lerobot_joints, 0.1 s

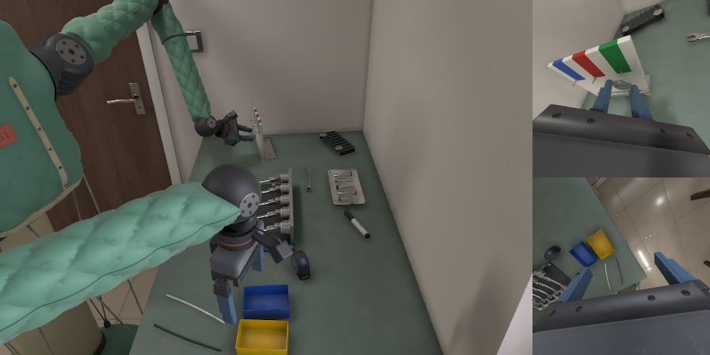R joints 94 40 -97 105 -89 84 -115, 764 -123 332, 0 0 -100, 0 -100 0, 110. L joints 37 104 -99 123 -17 -67 102, 357 791 112, 53 70 -47, 42 -70 -58, 31. Torso joints 818. Base. Camera 1006 -537 883, -34 76 -56, 93 37 -6
{"right_j1.pos": 93.8, "right_j2.pos": 39.8, "right_j3.pos": -97.4, "right_j4.pos": 104.6, "right_j5.pos": -88.6, "right_j6.pos": 84.2, "right_j7.pos": -115.4, "right_grip.pos": 100, "left_j1.pos": 36.7, "left_j2.pos": 103.7, "left_j3.pos": -99.1, "left_j4.pos": 123.5, "left_j5.pos": -17.5, "left_j6.pos": -67.3, "left_j7.pos": 101.6, "left_grip.pos": 28, "t1.pos": 818.2, "forward.pos": 0.0, "left.pos": 0.0, "turn_left.pos": 0.0}

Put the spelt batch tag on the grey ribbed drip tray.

{"right_j1.pos": 93.8, "right_j2.pos": 39.8, "right_j3.pos": -97.4, "right_j4.pos": 104.5, "right_j5.pos": -88.6, "right_j6.pos": 84.2, "right_j7.pos": -115.5, "right_grip.pos": 100, "left_j1.pos": 36.2, "left_j2.pos": 105.8, "left_j3.pos": -96.5, "left_j4.pos": 127.0, "left_j5.pos": -13.0, "left_j6.pos": -65.6, "left_j7.pos": 94.2, "left_grip.pos": 25, "t1.pos": 818.5, "forward.pos": 0.0, "left.pos": -0.1, "turn_left.pos": 0.0}
